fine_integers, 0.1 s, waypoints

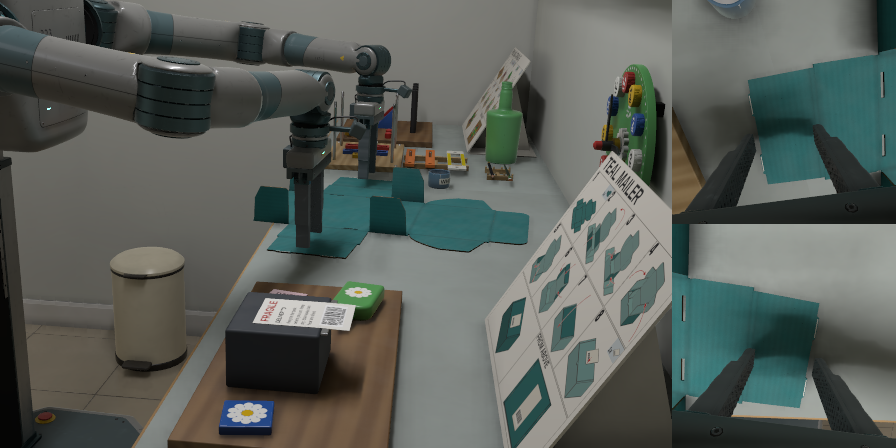R 612 -49 871, 1 4 -100, -9 -100 -4, 72. L 656 452 872, 0 -4 -100, -9 -100 4, 72. Base. Camera 869 -1443 1332, -14 94 -30, 99 16 3
61211,-4885,87134,-31028,1370,-57,7162,65583,45244,87190,30959,-1333,-26,7162,0,0,0

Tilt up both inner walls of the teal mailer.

61313,-4797,86541,-31025,1371,-48,7762,65673,45230,86541,30938,-1332,-59,7762,11,-2,3
